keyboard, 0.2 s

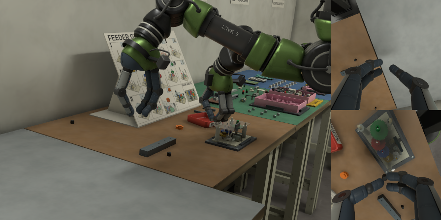R 163 325 1199, -3 100 1, 53 2 -85, 4, tips 0 -12 129, 12 9 131, -12 7 130. L -41 243 940, 0 100 0, -81 0 -59, 14, tips 0 16 146, 12 -15 147, -12 -15 146. Base. Camera 391, 2 25 97, 100 -9 0

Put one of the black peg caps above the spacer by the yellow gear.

R> d5 f3 s3 x2
